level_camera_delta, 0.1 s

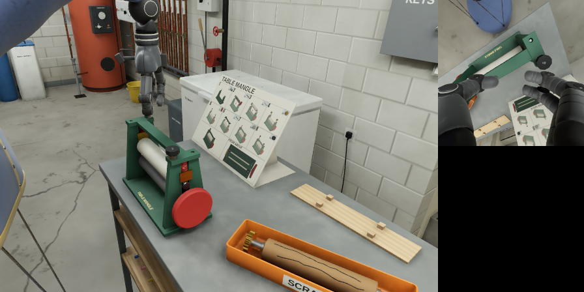R -184 310 841, -1 100 1, 1 -1 100, 44, tips 0 -34 159, 15 33 160, -15 33 160. Camera 581, 1 45 89, 100 -2 0

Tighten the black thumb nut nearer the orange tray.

R522497450499457499499t500500500i500500500m500501500
